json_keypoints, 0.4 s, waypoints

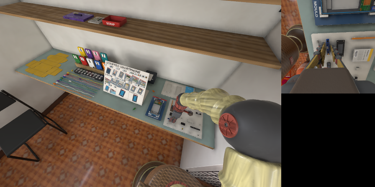R 466 193 832, 0 1 -100, 99 15 0, 21. Camera 40 232 1614, 52 31 -79, 52 -86 0
{"arm": {"points": [465.8, 192.2, 952.2, 446.0, 190.1, 832.1, 486.5, 196.2, 832.3]}}

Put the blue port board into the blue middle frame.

{"arm": {"points": [465.6, 191.4, 950.7, 452.2, 190.3, 830.6, 479.9, 194.4, 830.8]}}
